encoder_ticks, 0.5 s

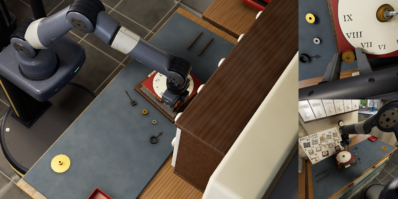R joints -13 50 56 0 73 -168, 620 133 83, 0 0 -100, -2 100 0, 31. Torso joints 504. Base. Camera 991 -561 1478, -28 41 -87, 81 59 1
1897,2622,2691,2051,2878,136,31,504,0,0,2048

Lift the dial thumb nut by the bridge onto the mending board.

1897,2624,2688,2050,2879,614,31,504,0,0,2048
